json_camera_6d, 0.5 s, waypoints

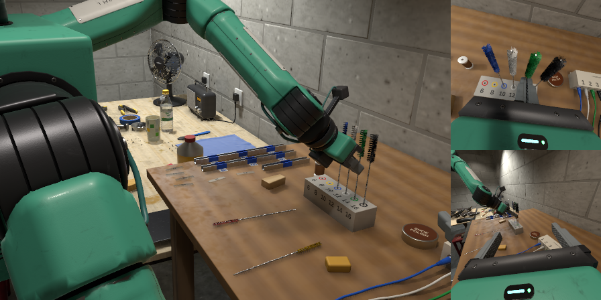R 338 85 530, 2 -31 95, 99 -10 -6, 110. L 272 35 885, 67 50 54, 43 34 -84, 2. Camera 488, 1 -93 -38
{"right": {"position": [0.338, 0.085, 0.530], "rotation": [-0.117, -0.945, -0.305, 0.993, -0.104, -0.060], "gripper": 0.110}, "left": {"position": [0.272, 0.035, 0.885], "rotation": [0.604, -0.797, -0.016, 0.426, 0.340, -0.839], "gripper": 0.002}}

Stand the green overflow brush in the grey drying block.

{"right": {"position": [0.338, 0.085, 0.530], "rotation": [-0.119, -0.945, -0.305, 0.993, -0.105, -0.060], "gripper": 0.110}, "left": {"position": [0.272, 0.036, 0.885], "rotation": [0.604, -0.797, -0.005, 0.434, 0.334, -0.837], "gripper": 0.014}}
